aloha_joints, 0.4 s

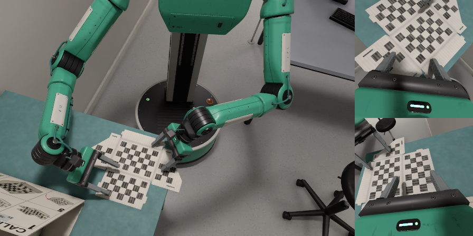R joints 32 38 -19 76 -86 79 -66, 664 -301 38, 19 80 -57, 96 -29 -7, 80. L joints 44 10 -61 92 -133 65 -6, 572 -141 18, 23 -59 -77, -94 -35 0, 90. Torso joints 641. Camera 962 -167 879, -53 9 -84, 3 100 9
[0.765, 0.174, -1.070, 1.613, -2.321, 1.141, -0.096, 0.81, 0.550, 0.665, -0.337, 1.330, -1.495, 1.380, -1.157, 0.73, 0.641]

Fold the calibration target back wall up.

[0.716, 0.203, -1.074, 1.703, -2.354, 1.180, -0.054, 0.82, 0.550, 0.667, -0.335, 1.327, -1.493, 1.382, -1.160, 0.73, 0.640]
